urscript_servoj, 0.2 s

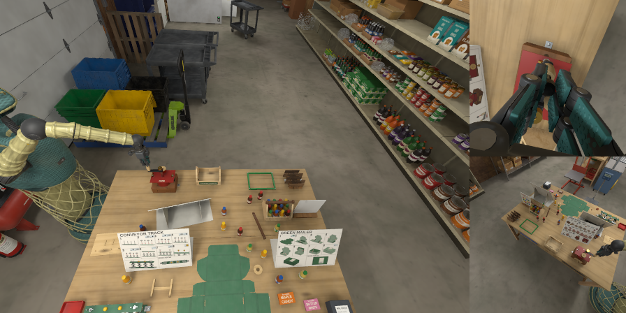R joints 136 -10 28 79 -14 -59 21, 804 123 307, 0 0 -100, -24 97 0, 13. Torso joints 704. Base. Camera 1578 -710 1518, -9 66 -75, 98 20 6
servoj([2.3798, -0.1802, 0.4819, 1.3727, -0.2405, -1.0252, 0.3592])
rq_move(224)
set_torso([0.704])
set_base([0.000, 0.000, 0.0000])

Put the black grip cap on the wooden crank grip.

servoj([2.3786, -0.1792, 0.4802, 1.3765, -0.2417, -1.0200, 0.3585])
rq_move(255)
set_base([0.000, 0.000, -0.0003])
